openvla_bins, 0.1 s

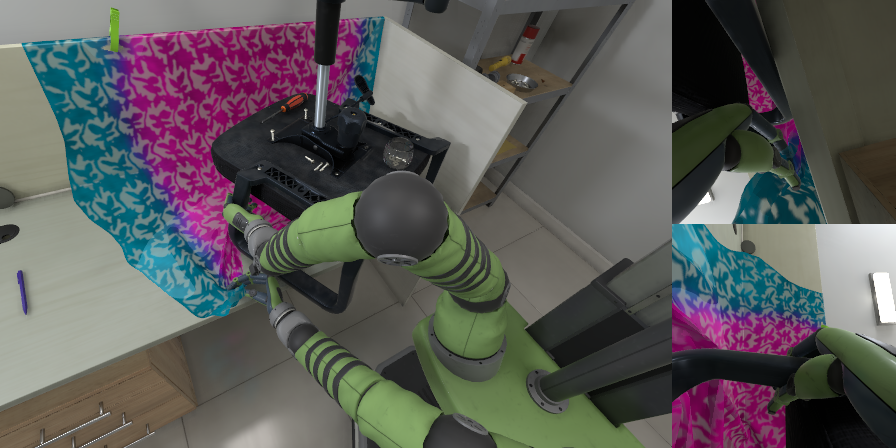R -233 -54 853, -2 -39 92, -87 -45 -21, 6, tips 17 30 149, 24 55 142, 6 47 139. L -266 167 815, -98 -7 20, -17 82 -54, 0, tips 18 -30 147, 23 -45 144, 8 -40 143. Camera 785, 11 -64 -76

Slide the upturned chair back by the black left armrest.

129 126 127 128 128 128 0 128 128 128 128 128 128 128 128 128 128 128 128 128 128 128 0 128 128 128 128 128 128 128 128 128
